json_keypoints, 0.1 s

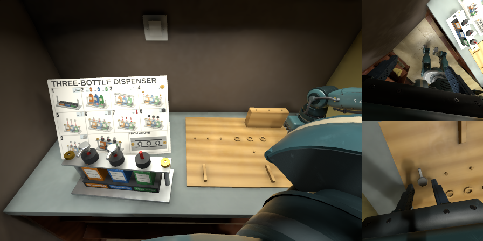R 199 -632 63, -1 0 -100, 59 80 0, 40. L 331 253 542, 0 0 -100, 0 -100 0, 110. Base. Head -35 41. Camera 98 -48 549, 61 -43 -66, -58 -82 0
{"right": {"points": [199.9, -632.8, 183.1, 180.9, -656.7, 63.2, 216.9, -608.2, 63.0]}, "left": {"points": [330.7, 253.5, 662.1, 330.8, 188.4, 542.2, 330.7, 318.4, 542.1]}, "base": [0.0, 0.0, 0.000], "head": [-0.614, 0.721]}

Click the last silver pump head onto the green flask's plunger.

{"right": {"points": [201.0, -633.1, 155.1, 182.0, -656.3, 35.1, 218.5, -608.2, 35.1]}, "left": {"points": [331.0, 253.1, 662.1, 331.0, 188.1, 542.1, 331.0, 318.1, 542.1]}, "base": [0.0, 0.1, 0.000], "head": [-0.611, 0.720]}
